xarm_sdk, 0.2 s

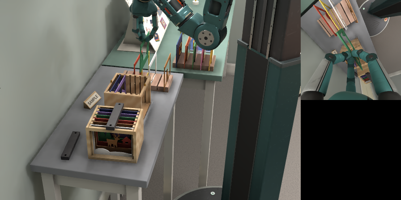R 227 -281 1056, -1 0 -100, 17 99 0, 0, tips 0 -7 151, 9 5 153, -6 4 151. Base. Camera 897 1056 1673, -40 -76 -51, -89 46 0
arm.set_servo_cartesian([227.0, -280.8, 1055.5, -179.8, -0.7, 170.2])
arm.set_gripper_position(0)
arm.move_thumb(0.0, -6.9, 151.5)
arm.move_index(9.3, 5.3, 152.7)
arm.move_middle(-6.1, 3.5, 151.4)
base.move(0.0, 0.0, 0.0)

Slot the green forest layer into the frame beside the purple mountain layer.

arm.set_servo_cartesian([280.1, -252.7, 1053.9, -180.6, -1.5, 170.2])
arm.set_gripper_position(26)
arm.move_thumb(0.0, 6.5, 143.9)
arm.move_index(-11.0, -6.3, 139.1)
arm.move_middle(10.2, -6.0, 139.8)
